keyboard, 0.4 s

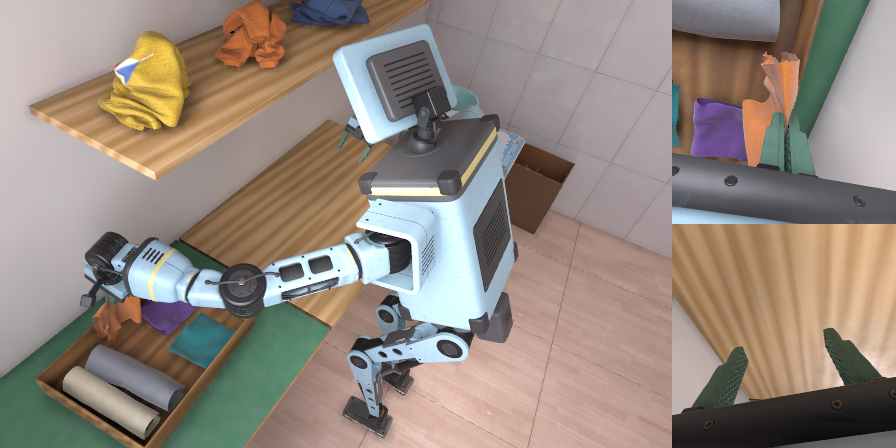R 150 946 1341, -32 94 -8, 83 24 -49, 80. L -460 990 694, -23 97 11, -86 -25 43, 3. Base. Camera 1149, 7 69 72, 99 -10 0

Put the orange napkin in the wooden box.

L> a1 f17 z2
